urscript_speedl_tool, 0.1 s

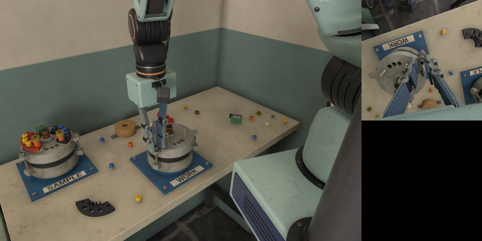R -63 387 536, 0 100 0, -80 0 -60, 18. Base. Camera 513, 0 52 86, 100 0 0

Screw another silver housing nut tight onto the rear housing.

speedl(in_tool([0.000, 0.000, -0.010, 0.00, 0.00, -1.55]), a=5)
rq_move(222)
set_base([0.000, 0.000, 0.00])
